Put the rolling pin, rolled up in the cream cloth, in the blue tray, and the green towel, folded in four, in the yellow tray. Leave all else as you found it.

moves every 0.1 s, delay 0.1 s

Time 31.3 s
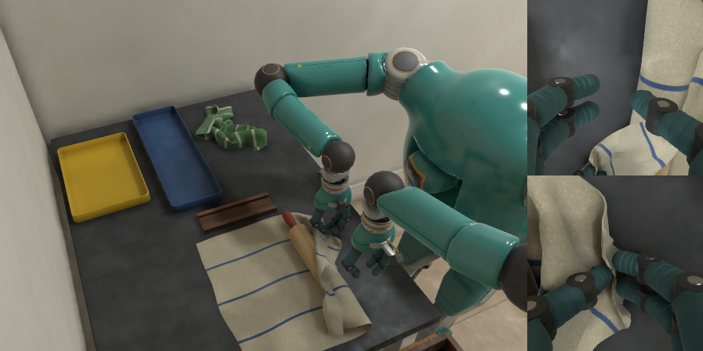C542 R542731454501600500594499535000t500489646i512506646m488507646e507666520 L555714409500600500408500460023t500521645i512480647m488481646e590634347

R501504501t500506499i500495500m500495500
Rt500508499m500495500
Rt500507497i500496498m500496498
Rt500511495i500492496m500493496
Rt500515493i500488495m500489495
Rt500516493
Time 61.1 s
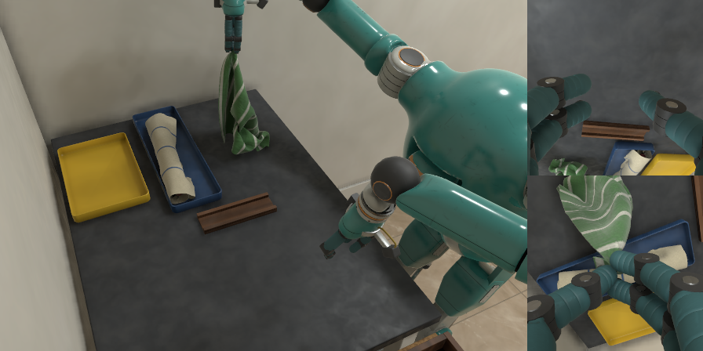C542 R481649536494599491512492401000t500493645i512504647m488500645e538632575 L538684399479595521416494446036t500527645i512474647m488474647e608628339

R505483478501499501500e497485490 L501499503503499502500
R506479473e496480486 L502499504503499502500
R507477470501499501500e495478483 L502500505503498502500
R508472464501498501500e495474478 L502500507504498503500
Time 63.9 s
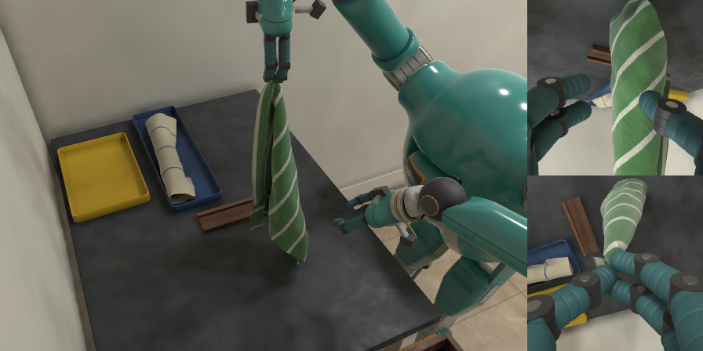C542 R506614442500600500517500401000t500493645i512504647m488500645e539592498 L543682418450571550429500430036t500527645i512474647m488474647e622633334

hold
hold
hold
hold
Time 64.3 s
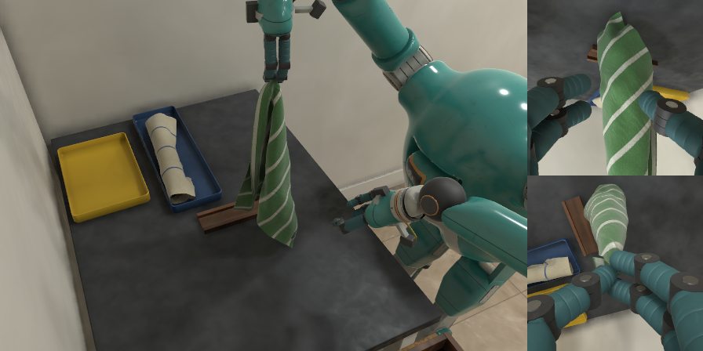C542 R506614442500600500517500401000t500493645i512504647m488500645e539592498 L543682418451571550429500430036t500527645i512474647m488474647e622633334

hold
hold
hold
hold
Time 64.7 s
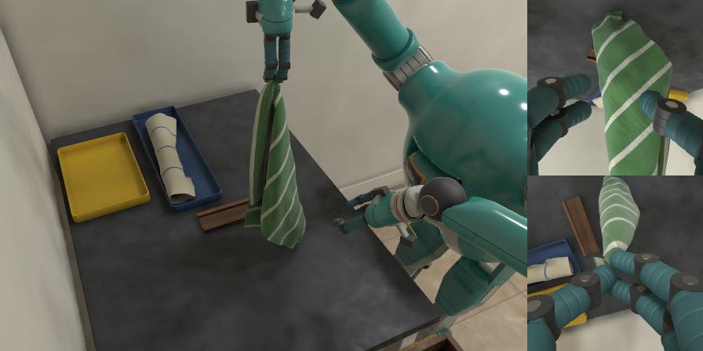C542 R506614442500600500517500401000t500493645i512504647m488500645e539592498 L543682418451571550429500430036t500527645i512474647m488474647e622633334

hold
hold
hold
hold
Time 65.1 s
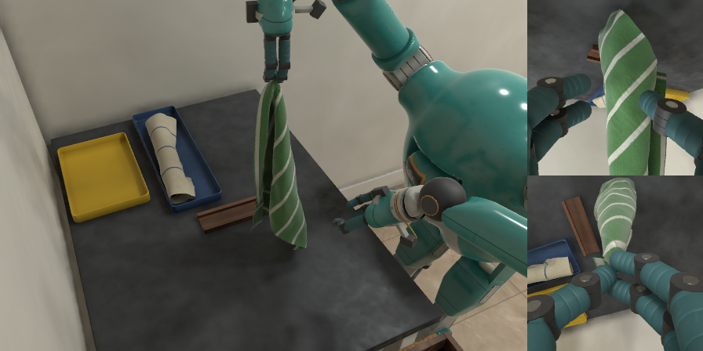C542 R506614442500600500517500401000t500493645i512504647m488500645e539592498 L543682418451571550429500430036t500527645i512474647m488474647e622633334

hold
hold
hold
hold
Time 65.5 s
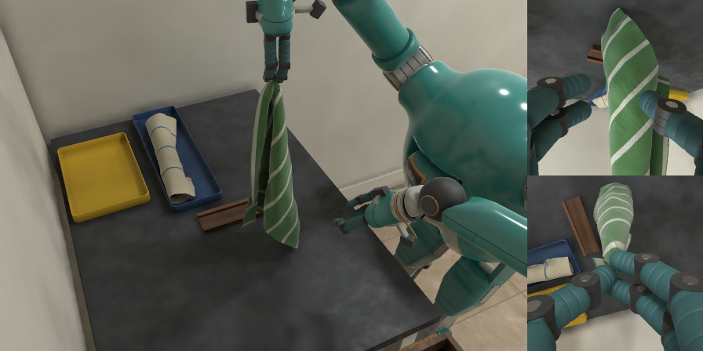C542 R506614442500600500517500401000t500493645i512504647m488500645e539592498 L543682418451571550429500430036t500527645i512474647m488474647e622633334

hold
hold
hold
hold
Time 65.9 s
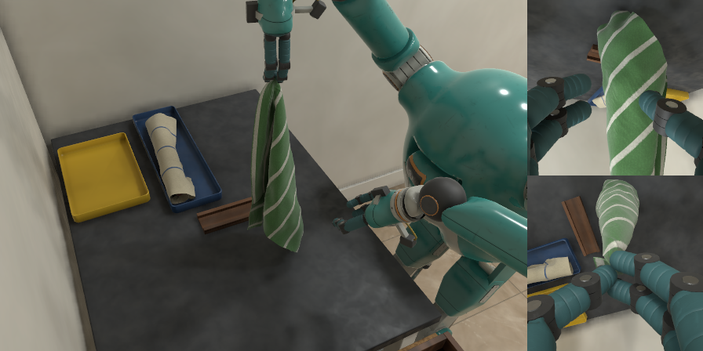C542 R506614442500600500517500401000t500493645i512504647m488500645e539592498 L543682418451571550429500430036t500527645i512474647m488474647e622633334

hold
hold
hold
hold
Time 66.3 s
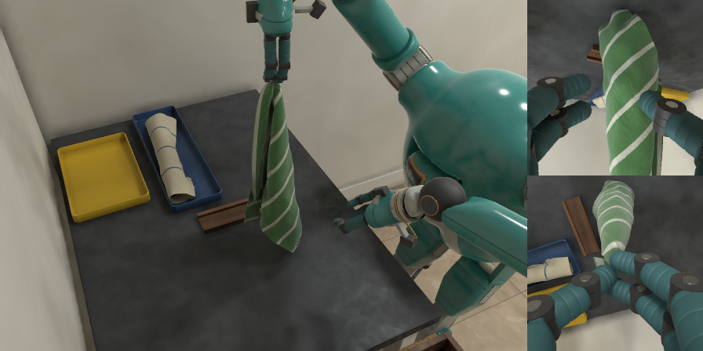C542 R506614442500600500517500401000t500493645i512504647m488500645e539592498 L543682418451571550429500430036t500527645i512474647m488474647e622633334

hold
hold
hold
hold
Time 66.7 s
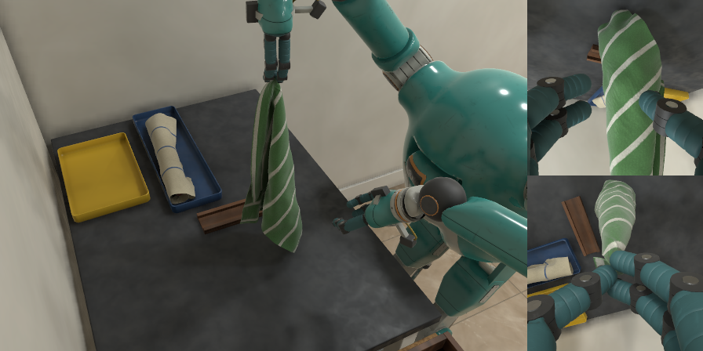C542 R506614442500600500517500401000t500493645i512504647m488500645e539592498 L543682418451571550429500430036t500527645i512474647m488474647e622633334

hold
hold
hold
hold
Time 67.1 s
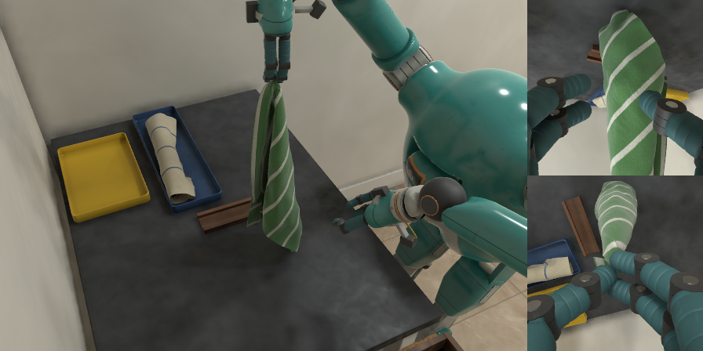C542 R506614442500600500517500401000t500493645i512504647m488500645e539592498 L543682418451571550429500430036t500527645i512474647m488474647e622633334

hold
hold
hold
hold
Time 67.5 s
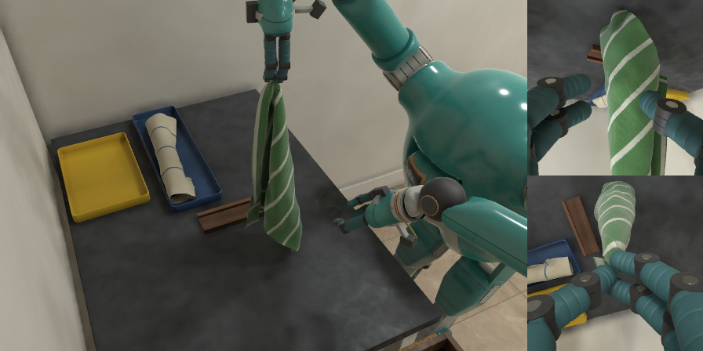C542 R506614442500600500517500401000t500493645i512504647m488500645e539592498 L543682418451571550429500430036t500527645i512474647m488474647e622633334

hold
hold
hold
hold
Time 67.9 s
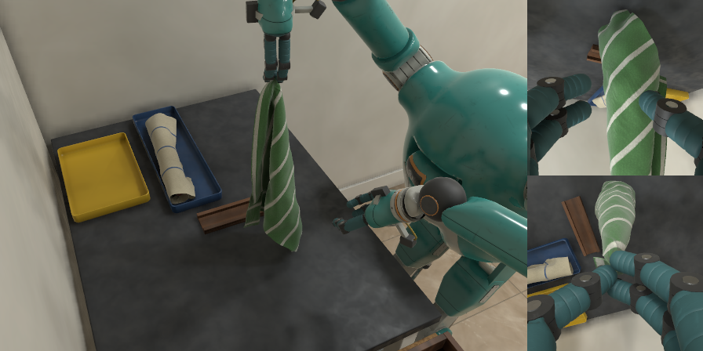C542 R506614442500600500517500401000t500493645i512504647m488500645e539592498 L543682418451571550429500430036t500527645i512474647m488474647e622633334

hold
hold
hold
hold
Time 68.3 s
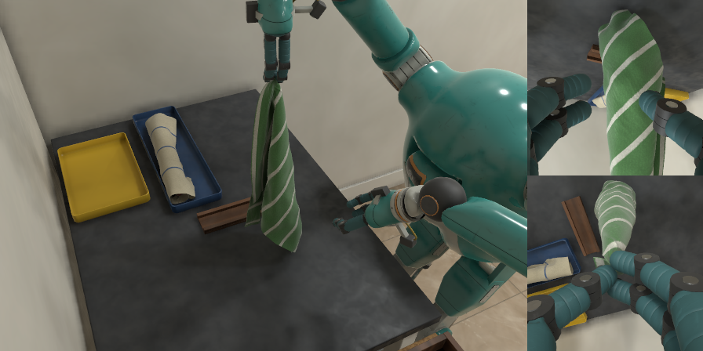C542 R506614442500600500517500401000t500493645i512504647m488500645e539592498 L543682418451571550429500430036t500527645i512474647m488474647e622633334

hold
hold
hold
hold
hold
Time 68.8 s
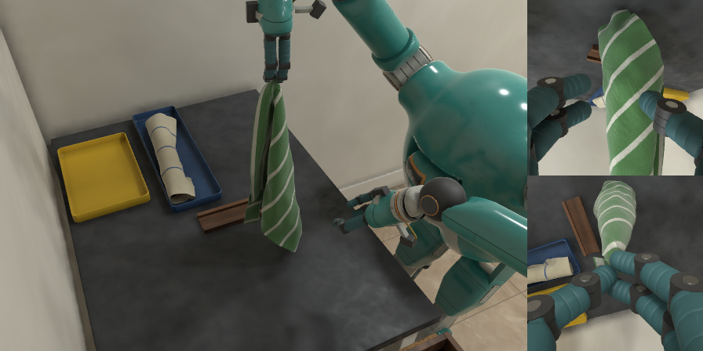C542 R506614442500600500517500401000t500493645i512504647m488500645e539592498 L543682418451571550429500430036t500527645i512474647m488474647e622633334

hold
hold
R500500500500486500500e501500499 L493503496500504500500
R500500500500472500500 L486506492499508500500
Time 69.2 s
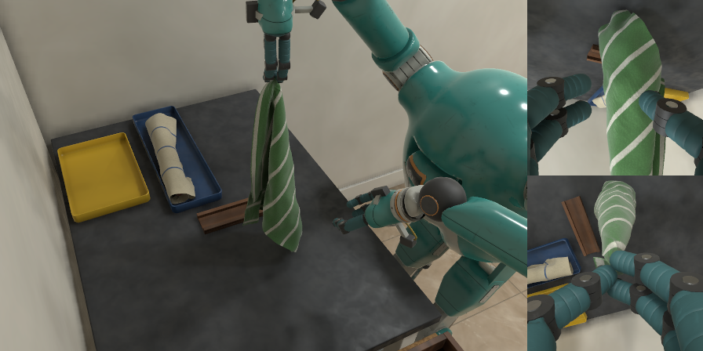C542 R506614442500600500517500401000t500493645i512504647m488500645e539592498 L543682418451571550429500430036t500527645i512474647m488474647e622633334

R500500499500467500500e501500499 L484508490499509499500
R500500500500467499500 L484508490499509500500
R500500500500467500500e501499499 L484508491499509500500
R499500500500467500500 L484508491500509500500
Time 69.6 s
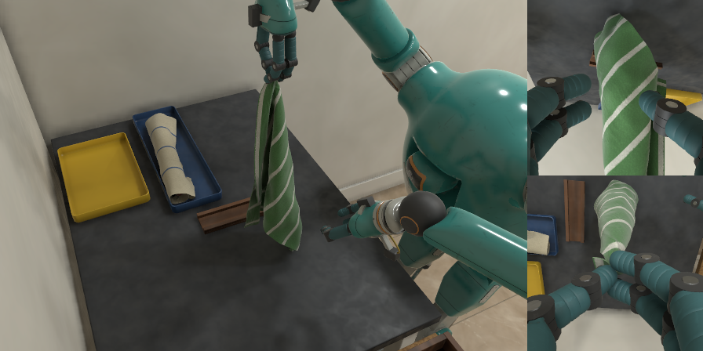C542 R506613442500600500558500419000t500493645i512504647m488500645e539592498 L537685414458572555421500439036t500527645i512474647m488474647e618637333

R500500500500467500500e501499500 L484508490500509500500
R500501500500467500500 L484508490500509500500
R501499500500467500500e501499500 L484508491500509500500
R500500500500467499500 L484509491500509500500
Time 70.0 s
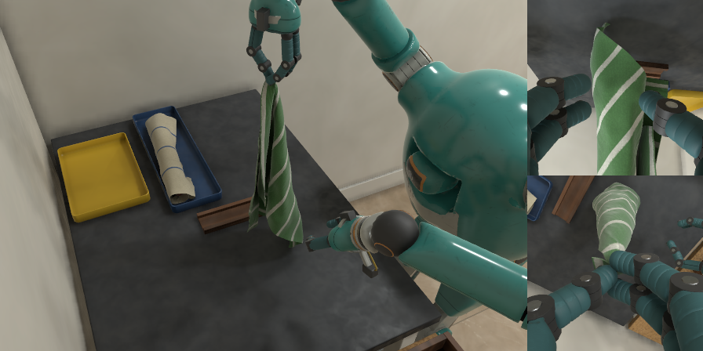C542 R506614442500600500590500456000t500493645i512504647m488500645e539592498 L530689410466572560413500451036t500527645i512474647m488474647e612642334

R500500500500467500500e501498500 L484508490500509501500
R499501500500467500500 L484509490501509501500
R501499500500467500500e501499500 L484508491501509501500
R500500500500469500500 L485508491501509501500
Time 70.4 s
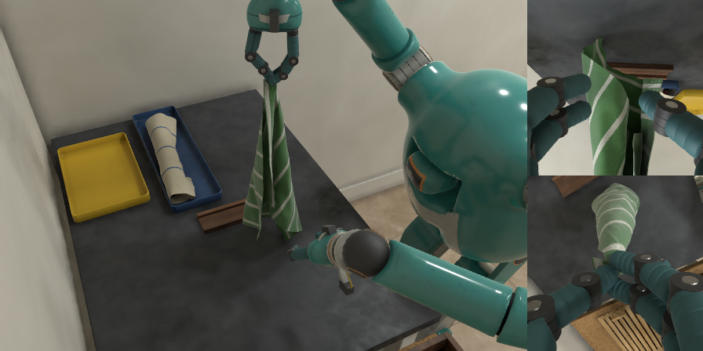C542 R506613442500600500600500505000t500493645i512504647m488500645e539592498 L524692406474571565407500463036t500527645i512474647m488474647e605647335

R500499500500480500500e502499499 L490504494
L497502498
L500500500500500500500
hold
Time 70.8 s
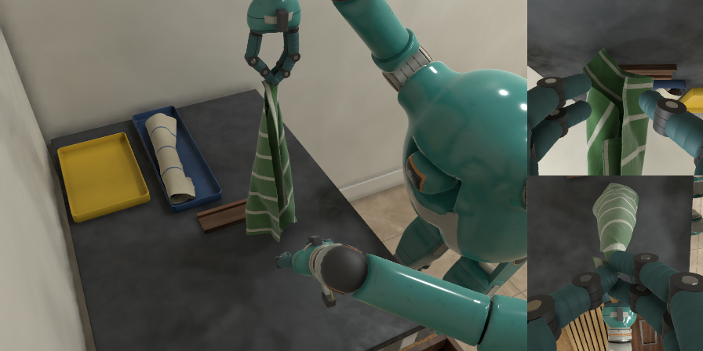C542 R506614442500600500594500534000t500493645i512504647m488500646e540592498 L519694404480570568404500471036t500527645i512474647m488474647e601651337

hold
hold
hold
hold
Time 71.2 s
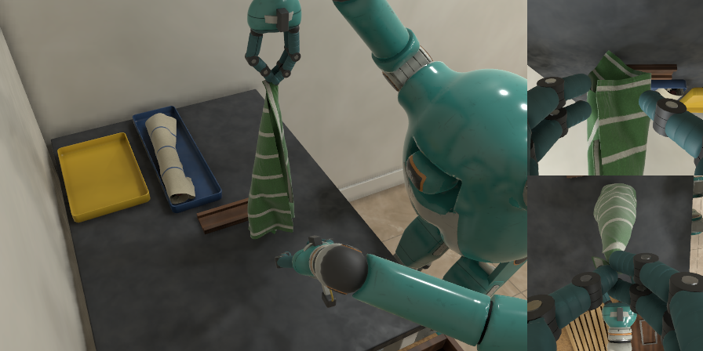C542 R506614442500600500594500534000t500493645i512504647m488500646e540592498 L520694404480570568404500471036t500527645i512474647m488474647e601651337

hold
hold
hold
hold
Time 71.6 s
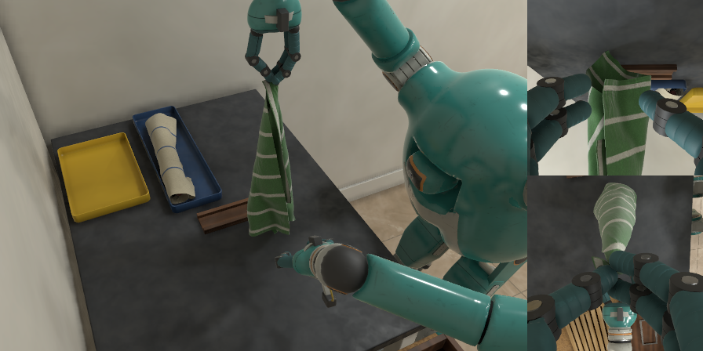C542 R506614442500600500594500534000t500493645i512504647m488500646e540592498 L520694404480570568404500471036t500527645i512474647m488474647e601651337

hold
hold
hold
hold
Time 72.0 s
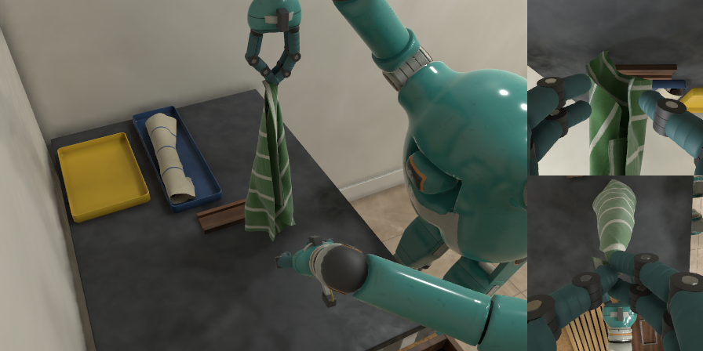C542 R506614442500600500594500534000t500493645i512504647m488500646e540592498 L520694404480570568404500471036t500527645i512474647m488474647e601651337

hold
hold
hold
hold
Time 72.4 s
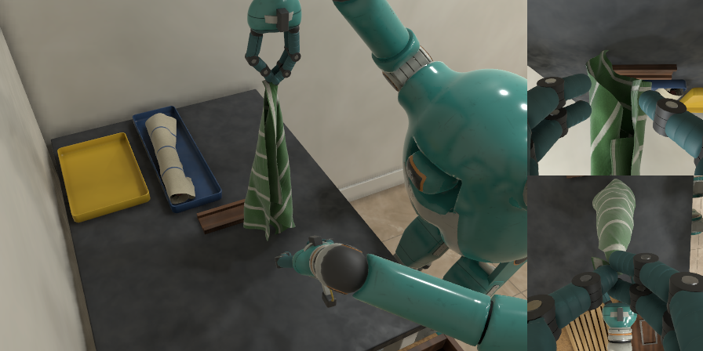C542 R506614442500600500594500534000t500493645i512504647m488500646e540592498 L520694404480570568404500471036t500527645i512474647m488474647e601651337

hold
hold
hold
hold
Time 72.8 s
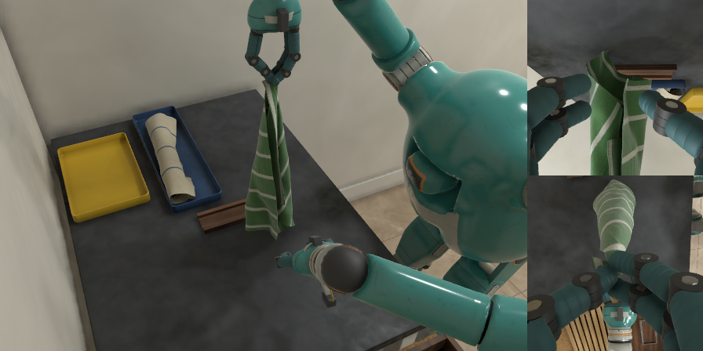C542 R506614442500600500594500534000t500493645i512504647m488500646e540592498 L520694404480570568404500471036t500527645i512474647m488474647e601651337

hold
hold
hold
hold
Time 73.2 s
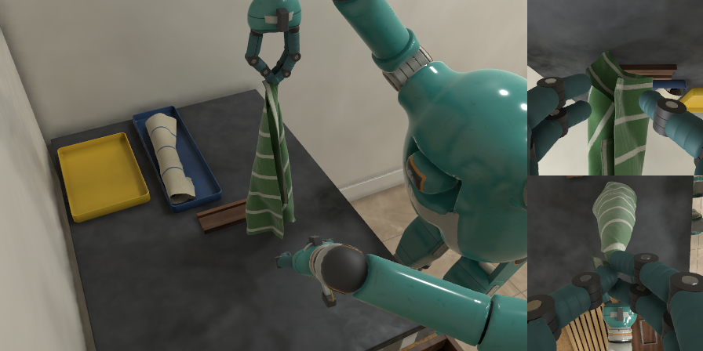C542 R506614442500600500594500534000t500493645i512504647m488500646e540592498 L520694404480570568404500471036t500527645i512474647m488474647e601651337

hold
hold
hold
hold
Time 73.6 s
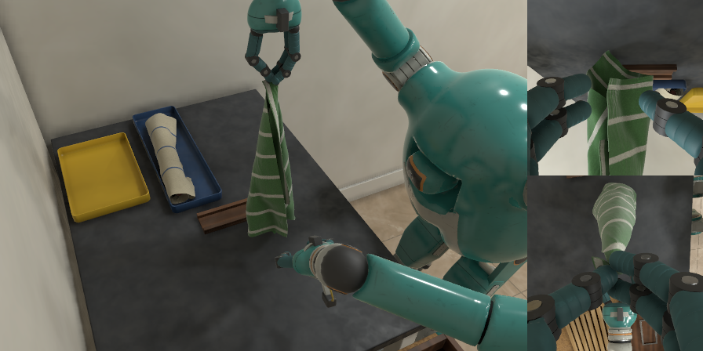C542 R506614442500600500594500534000t500493645i512504647m488500646e540592498 L520694404480570568404500471036t500527645i512474647m488474647e601651337

hold
hold
hold
hold
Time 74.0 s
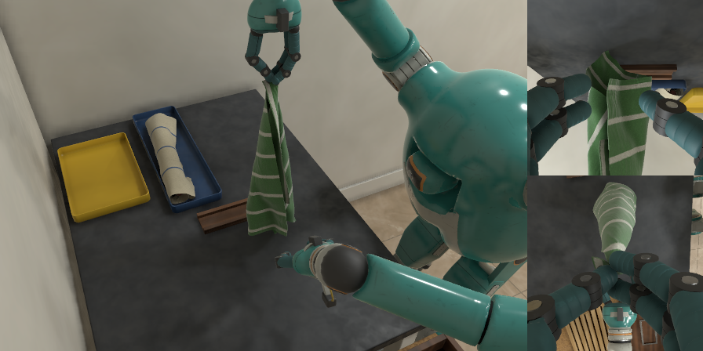C542 R506614442500600500594500534000t500493645i512504647m488500646e540592498 L520694404480570568404500471036t500527645i512474647m488474647e601651337

hold
hold
hold
hold
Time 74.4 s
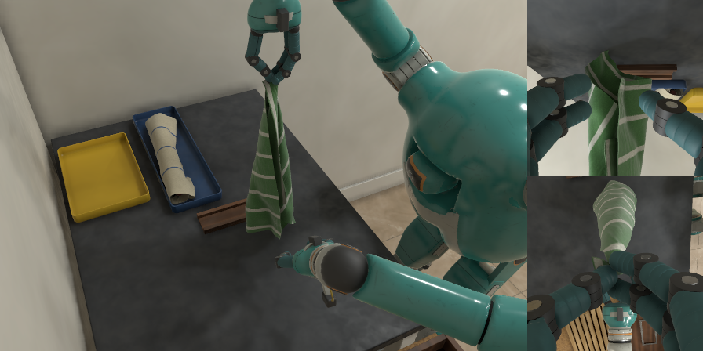C542 R506614442500600500594500534000t500493645i512504647m488500646e540592498 L520694404480570568404500471036t500527645i512474647m488474647e601651337

hold
hold
hold
hold
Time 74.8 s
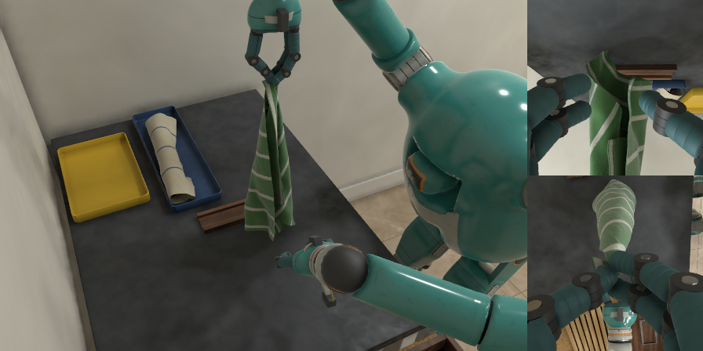C542 R506614442500600500594500534000t500493645i512504647m488500646e540592498 L520694404480570568404500471036t500527645i512474647m488474647e601651337

hold
L488505513500501500500t500501500i500499500m500499500
L476510526500502500500e469504517
L474511530500502500500
L477510527499502500500
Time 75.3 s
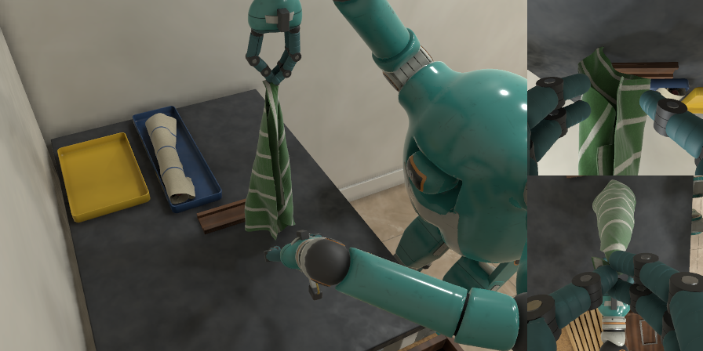C542 R506614442500600500594500534000t500493645i512504647m488500646e540592498 L513697411481570568404500473037t500528645i512474647m488474647e594652340

L485510524
L491508522
L494508520
L494508519
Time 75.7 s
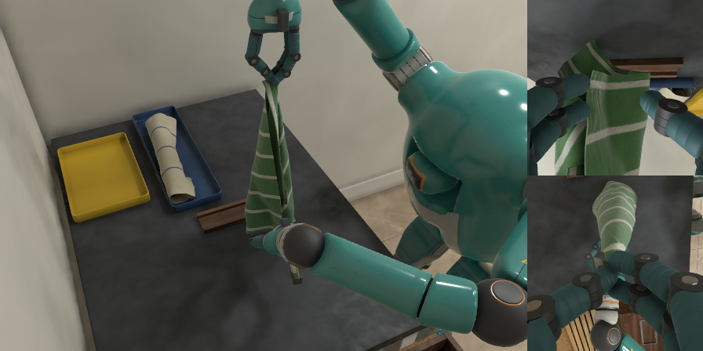C542 R506614442500600500594500534000t500493645i512504647m488500646e540592498 L507701421482571568403500475037t500528645i512473647m488473647e584654347

L495508519
L496507518
L497505511
hold
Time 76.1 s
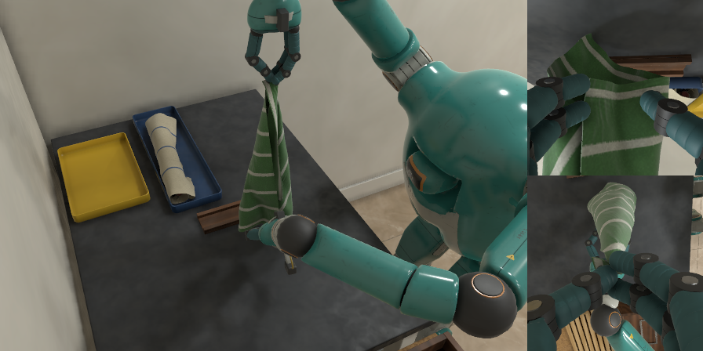C542 R506614442500600500594500534000t500493645i512504647m488500646e540592498 L505704429482571568403500475037t500528645i512473647m488473647e580656351

hold
hold
hold
hold
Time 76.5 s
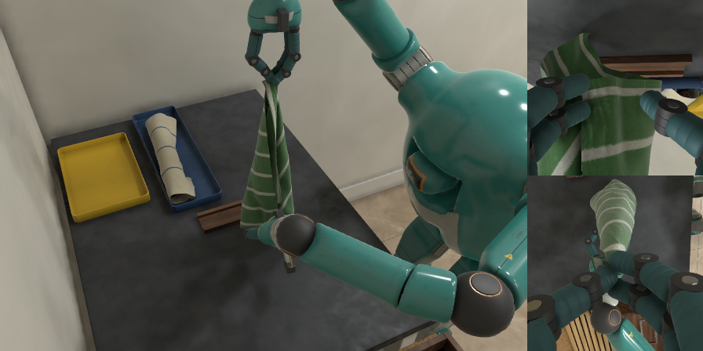C542 R506614442500600500594500534000t500493645i512504647m488500646e540592498 L505705429482571568403500474037t500528645i512473647m488473647e579656352

hold
hold
hold
hold
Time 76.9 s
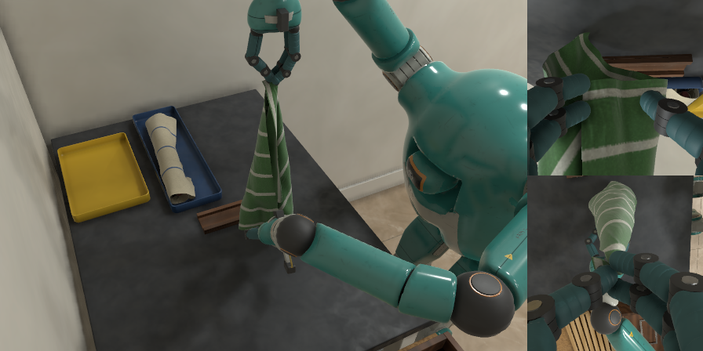C542 R506614442500600500594500534000t500493645i512504647m488500646e540592498 L505705429482571568403500475037t500528645i512473647m488473647e579656352

hold
hold
hold
hold
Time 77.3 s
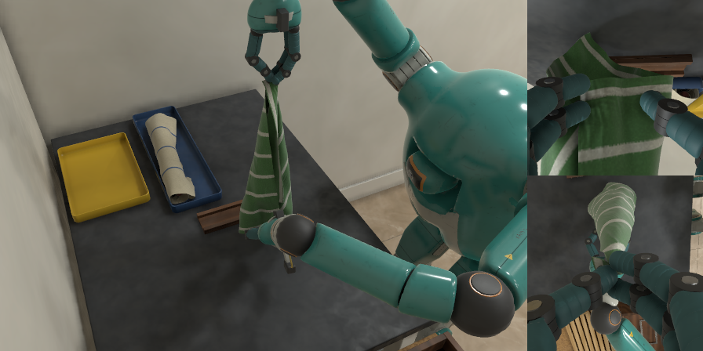C542 R506614442500600500594500534000t500493645i512504647m488500646e540592498 L505705429482571568403500474037t500528645i512473647m488473647e579656352

hold
hold
hold
hold
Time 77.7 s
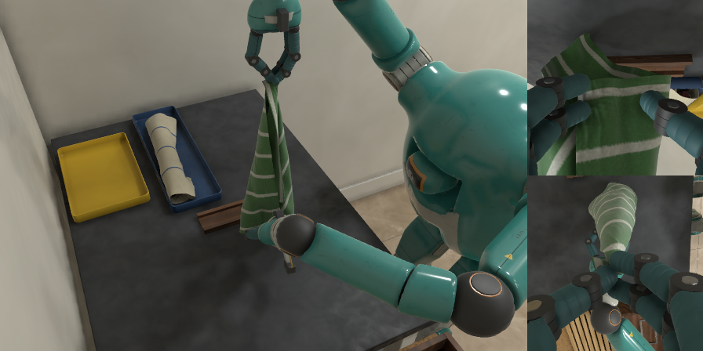C542 R506614442500600500594500534000t500493645i512504647m488500646e540592498 L505705429482571568403500474037t500528645i512473647m488473647e579656352

hold
hold
hold
hold
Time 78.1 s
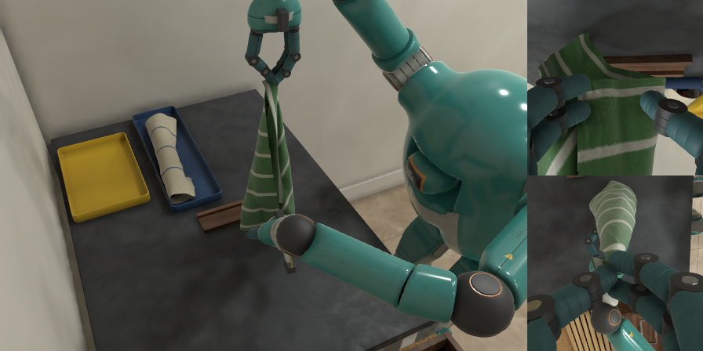C542 R506614442500600500594500534000t500493645i512504647m488500646e540592498 L505705429482571568403500474037t500528645i512473647m488473647e579656352

hold
hold
L505500497
L511500494
L513500494
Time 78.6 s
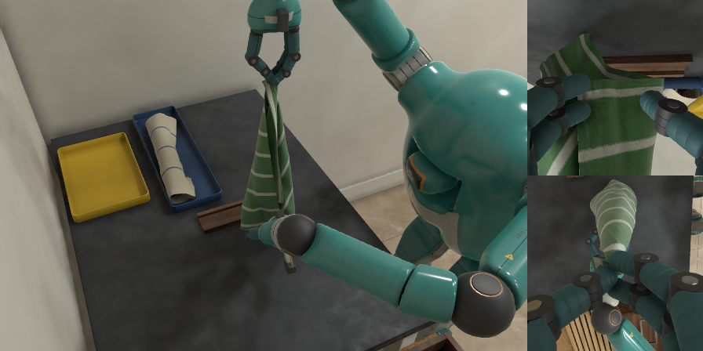C542 R506614442500600500594500534000t500493645i512504647m488500646e540592498 L505705429482571568403500475037t500528645i512473647m488473647e580656351

L512500497
L510500500
L508500503
L506500505
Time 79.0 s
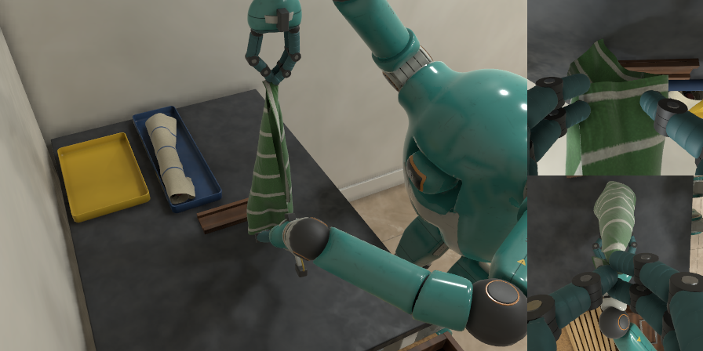C542 R506614442500600500594500534000t500493645i512504647m488500646e540592498 L511705427482571568403500474037t500528645i512473647m488473647e584655348

L503500505
L498500505
L495500505
L494500505
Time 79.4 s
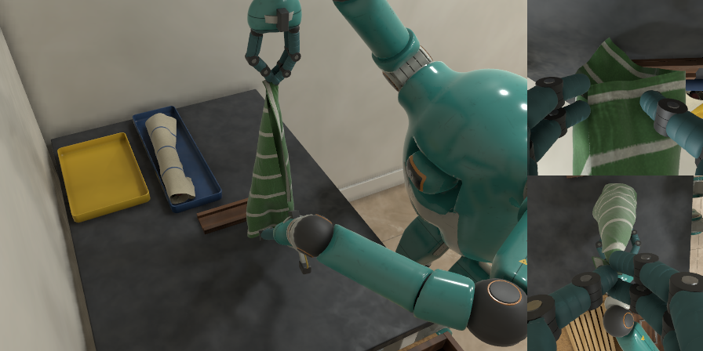C542 R506614442500600500594500534000t500493645i512504647m488500646e540592498 L512705429482571568403500474037t500528645i512473647m488473647e584655348

L494500505
hold
hold
hold
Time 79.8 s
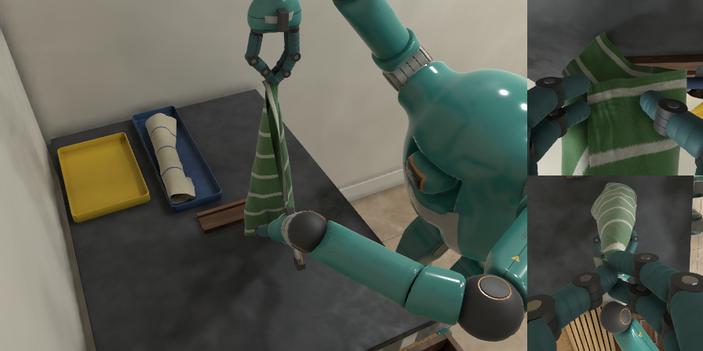C542 R506614442500600500594500534000t500493645i512504647m488500646e540592498 L510705431482571568403500475037t500528645i512473647m488473647e581655350

hold
hold
hold
hold
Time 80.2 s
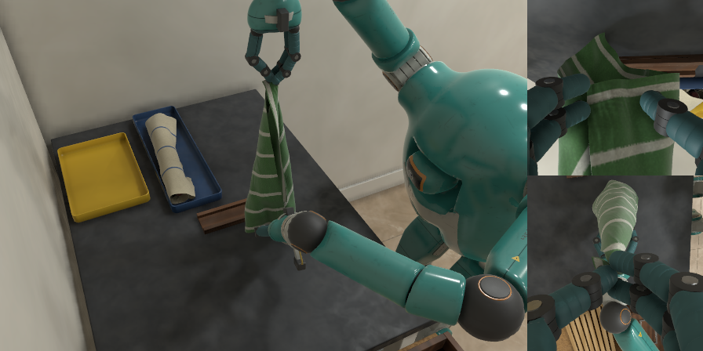C542 R506614442500600500594500534000t500493645i512504647m488500646e540592498 L510705431482571568403500475037t500528645i512473647m488473647e582655350

hold
hold
hold
hold
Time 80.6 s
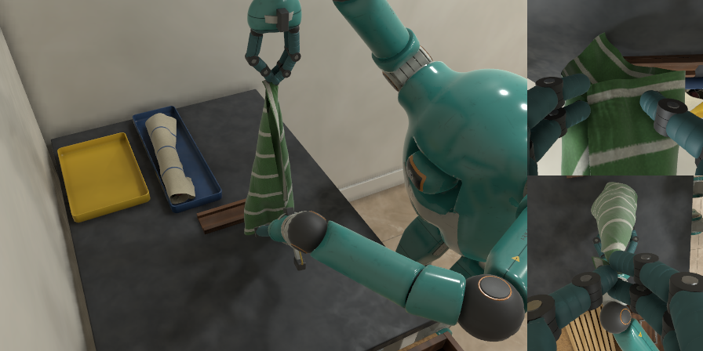C542 R506614442500600500594500534000t500493645i512504647m488500646e540592498 L510705431482571568403500475037t500528645i512473647m488473647e582655350

hold
hold
hold
hold
L505495493500492500500t500502500i500498500m500498500
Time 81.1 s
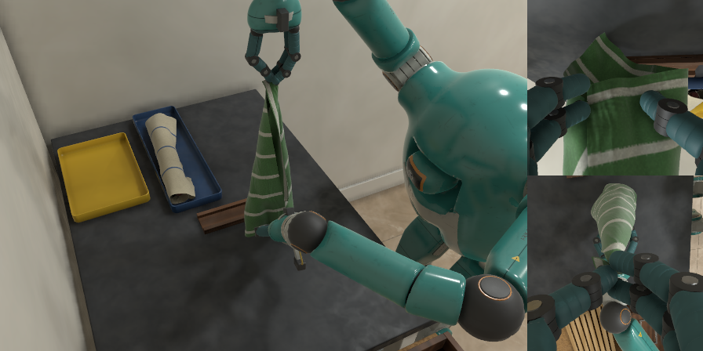C542 R506614442500600500594500534000t500493645i512504647m488500646e540592498 L510705431482571568403500474037t500528645i512473647m488473647e582655350

L511491487499485499500
L514489484499482499500i500498500m500498500
L513490484500482500500e525472486
L513491484500482501500
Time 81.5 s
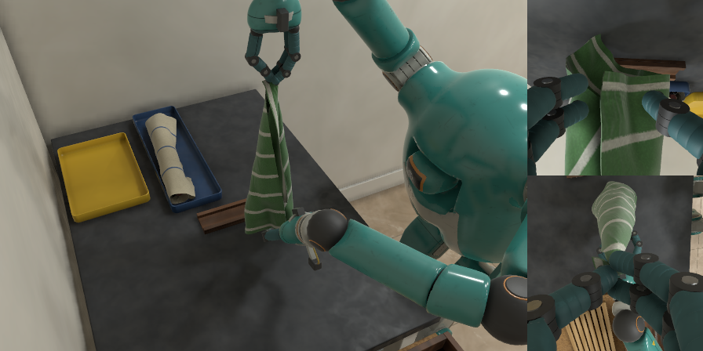C542 R506613442500600500594500534000t500493645i512504647m488500646e540592498 L513702426470572563410500457041t500530646i512472647m488472647e589648345

L512491486501483500500
L508494491501489500500
hold
hold
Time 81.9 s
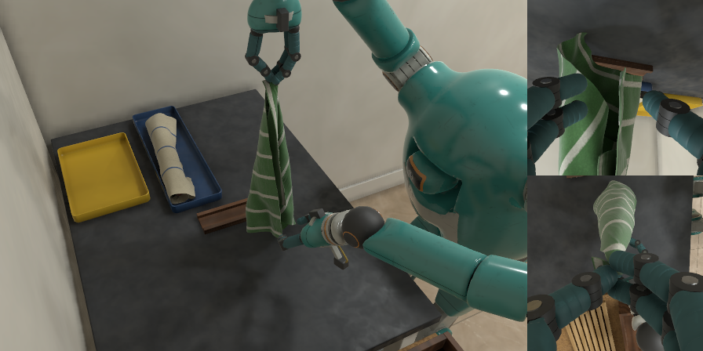C542 R506613442500600500594500534000t500493645i512504647m488500646e540592498 L518698420456571555422500438041t500530646i512471647m488471647e598638341

hold
hold
hold
hold
hold
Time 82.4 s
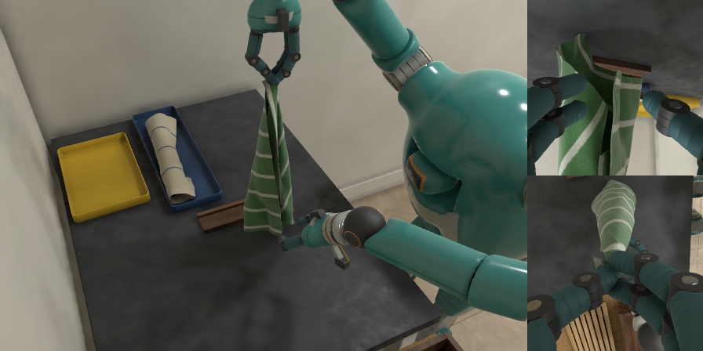C542 R506614442500600500594500534000t500493645i512504647m488500646e540592498 L518698420456571555422500437041t500530646i512471647m488471647e598638341

hold
hold
hold
hold
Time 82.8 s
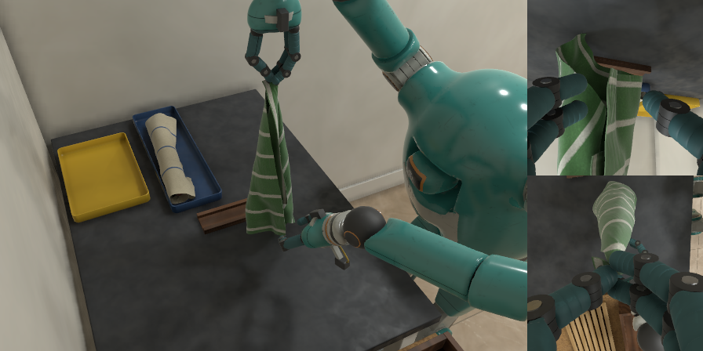C542 R506614442500600500594500534000t500493645i512504647m488500646e540592498 L518698420456571555422500437041t500530646i512471647m488471647e598638341

hold
hold
hold
hold
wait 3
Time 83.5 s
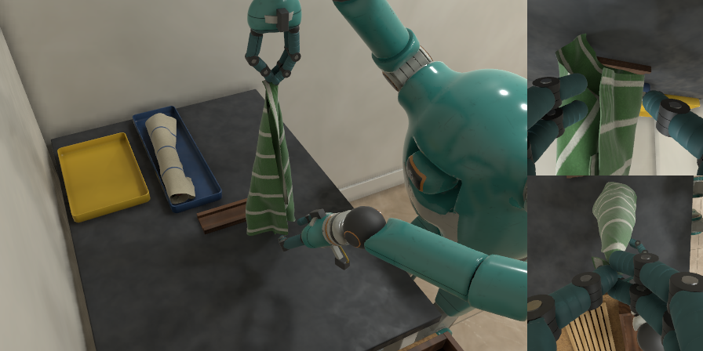C542 R506614442500600500594500534000t500493645i512504647m488500646e540592498 L518698420456571555422500437041t500530646i512471647m488471647e598638341

hold
hold
hold
hold
